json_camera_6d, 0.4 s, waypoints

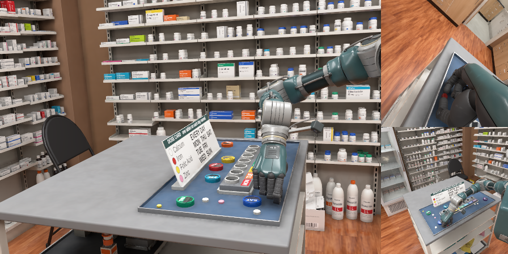R 210 181 931, 5 98 21, -33 22 -92, 2, tips 18 35 106, 19 59 108, 6 44 74, -10 40 66, -21 39 60. Base. Camera 379, -5 -98 -21
{"arm": {"position": [0.210, 0.181, 0.931], "rotation": [0.944, 0.023, -0.330, -0.327, 0.218, -0.919], "gripper": 0.002, "thumb": [0.018, 0.035, 0.106], "index": [0.019, 0.059, 0.108], "middle": [0.006, 0.044, 0.074], "ring": [-0.010, 0.040, 0.066], "little": [-0.021, 0.039, 0.060]}, "base": [0.000, 0.000, 0.000]}

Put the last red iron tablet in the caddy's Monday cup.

{"arm": {"position": [0.206, 0.174, 0.935], "rotation": [0.944, 0.023, -0.329, -0.326, 0.224, -0.918], "gripper": 0.001, "thumb": [0.019, 0.037, 0.104], "index": [0.019, 0.056, 0.106], "middle": [0.006, 0.044, 0.071], "ring": [-0.009, 0.040, 0.063], "little": [-0.021, 0.039, 0.057]}, "base": [0.000, 0.000, 0.000]}
